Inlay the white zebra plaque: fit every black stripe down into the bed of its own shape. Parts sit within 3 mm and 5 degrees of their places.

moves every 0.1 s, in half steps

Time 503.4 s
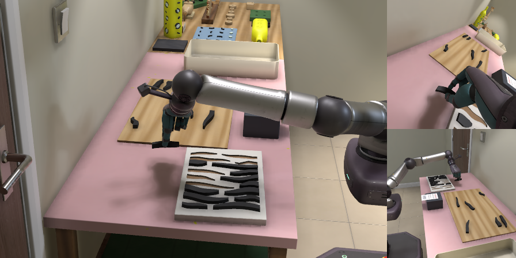C525 R482676602483599499494500600004t515533624i516559626m507545563r490543556l478541551e583639565

R504498499
hold
hold
B500497500
B501487500
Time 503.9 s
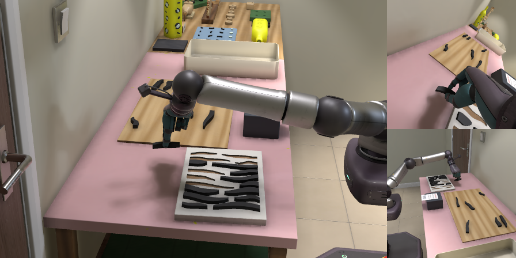C525 R482676602483599499494500600004t515533624i516559626m507545563r490543556l478541551e583639565

B501472501
B502458501
B502447501
B503440501
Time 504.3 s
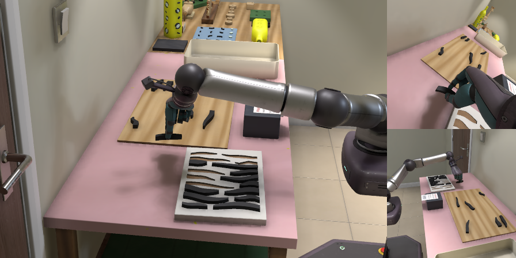C525 R484676618483599499494500600004t515533624i516559626m507545563r490543556l478541551e584639581

B503438501
B503440501
B503445501
B503454501
